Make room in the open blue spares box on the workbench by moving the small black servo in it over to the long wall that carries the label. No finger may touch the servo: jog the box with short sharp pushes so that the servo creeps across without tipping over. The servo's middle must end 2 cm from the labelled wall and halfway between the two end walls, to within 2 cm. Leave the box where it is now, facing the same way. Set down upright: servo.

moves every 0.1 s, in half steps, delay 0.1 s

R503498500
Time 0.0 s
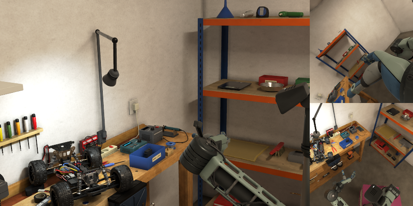C515 R541605543475511596597509524080t513490603i518589604m503590605r489590602l476588586e609659463

Rt500499500i500502500
Rt500493497i500508496m500505498r500502499
Rt499487493i500514492m500512494r500508496l500504497
Rt500483488i500521486m500517488r500515490l499510493
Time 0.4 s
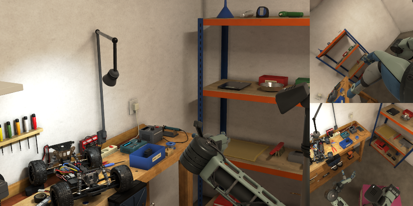C515 R541605543475511596597509524080t512488603i518590604m503590605r489590602l476588586e609658463

Rt499485488i500516489m500513490r500516489l498515486
Ri500511491m500511491l498513488
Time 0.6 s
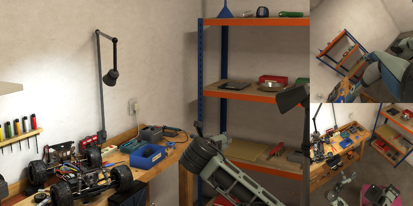C515 R541605543475511596597509524080t512478597i518600599m503600600r489597598l477590584e609658463

Rt501496496i500507493r500508494
Ri500506494
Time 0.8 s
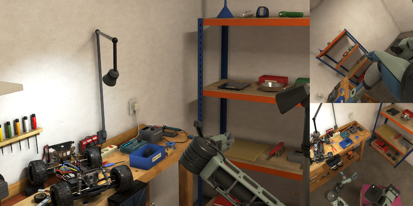C515 R541605543475511596597509524080t512470590i517607595m503607593r489607591l475600576e609659463

Ri500504495m500501499l499503496
Ri500503496r500501499l499503496
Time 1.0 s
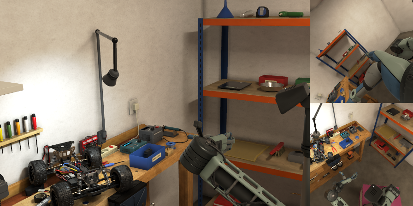C515 R541605543475511596597509524080t513469589i517609593m503611591r489610589l475602574e609659463

Ri501503496
R505492493498498501500i501503496l499503496
R509470474496492501500i501502496
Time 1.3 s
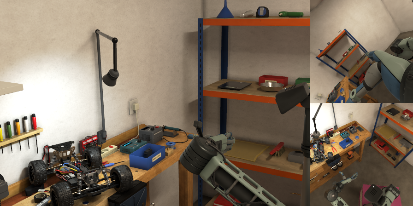C515 R541605543475511596597509524080t513469589i517610592m503611591r489611588l475602573e609659463

R517446456491484502500
R528426444489478502500
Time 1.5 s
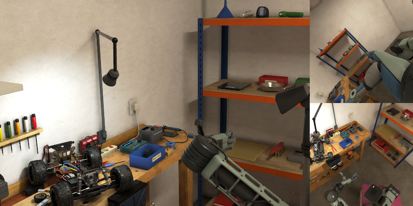C515 R542603541472512595596510527080t513469589i518612591m503611591r489611588l474603572e611656463

R536414437487474503500i500499500
R540412442489472502500
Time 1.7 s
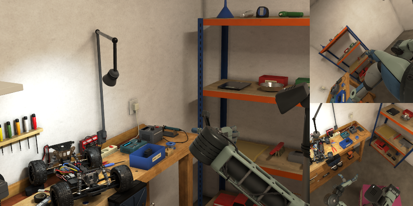C515 R544595535465515592593512534080t513469589i518612589m503611591r489611588l474603572e616650462

R545412448487472501500
R549410452486472499500
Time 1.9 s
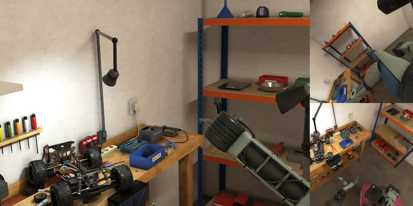C515 R547586528455519587589515542080t513469589i518611589m503611591r489611588l474603572e624642461

R554410461487472498500
R557410471487472498500
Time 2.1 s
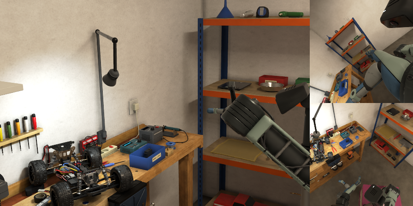C515 R552576522446524581584517551080t513469589i518610590m503611591r489611588l474603572e631634463

R561408479487470498500e577420534
R563408493488468495500
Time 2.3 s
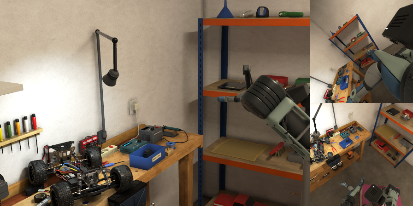C515 R558567518438528573579519559080t513469589i518610590m503611591r489611588l474603572e639626465

R562410507486466493500
R556416525485466492500
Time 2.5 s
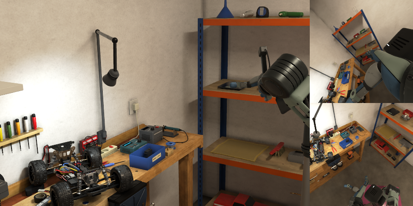C515 R564557517431533564571521567080t513469589i518610590m503611591r489611588l474603572e647617469

R549422542486466491500
R538434562485466489500e535438565
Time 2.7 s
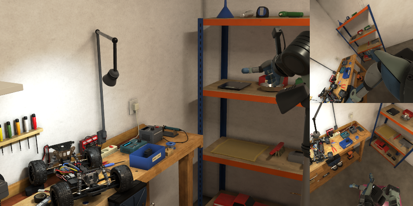C515 R570548518424538553563523574080t513469589i518610590m503611591r489611588l474603572e654608476

R526446578485468486500e514448562
R508464591485468486500e505450567
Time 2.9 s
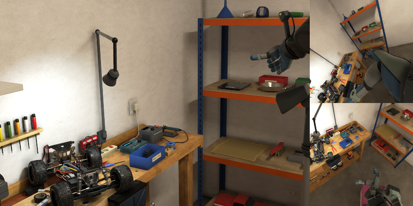C515 R575541524420544540554525580080t513469589i518610590m503611591r489611588l474603572e659601483

R493478602484470485500e506448574
R481496609486472483500
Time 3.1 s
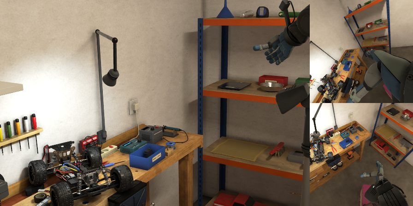C515 R576537534418550528546527585080t513469589i518610590m503611591r489611588l474604572e659595490

R471510607487474485500
R463524601487476485500e486470563
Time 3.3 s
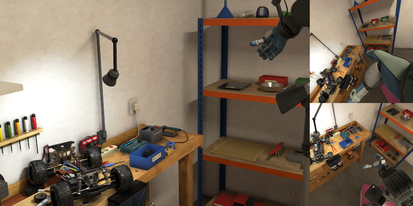C515 R574536545419557516538529588080t513469589i518610590m503611591r489611588l474604572e660590499

R459534596487480485500e469480550
R458542592488482486500e463486543
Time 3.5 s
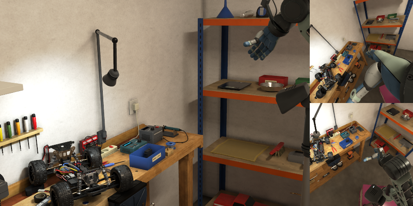C515 R571539556422562505531532589080t513469589i518610590m503611591r489611588l474604572e659586506

R457548590488480486500e473484548
R457556582490480488500e471488543
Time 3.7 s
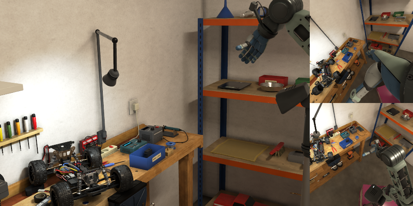C515 R566543566425566497527535590080t513469589i518610590m503611591r489611588l474604572e655584511

R457562582488482489500e471490543
R456566575488482489500
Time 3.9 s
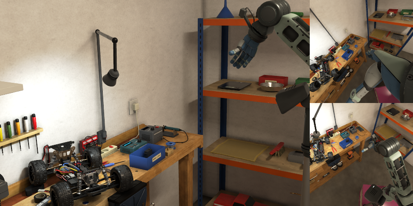C515 R561549575429569488522537590080t513469589i518610590m503611591r489611588l474604572e652583516

R458570571491482489500
R460576567491482489500
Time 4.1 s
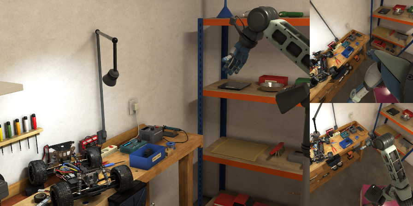C515 R557557584433571480517541590080t513469589i518610590m503611591r489611588l474604572e650581521

R462578562491480489500
R462582562491478492500e501484568
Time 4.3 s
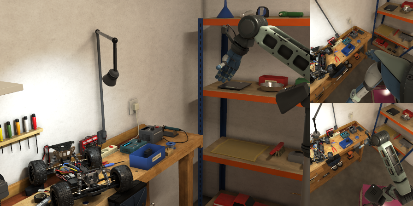C515 R552565591437573473513543589080t513469589i518610590m503611591r489611588l474604572e649580527

R463584561492478494500e502486570
R468582554493478495500
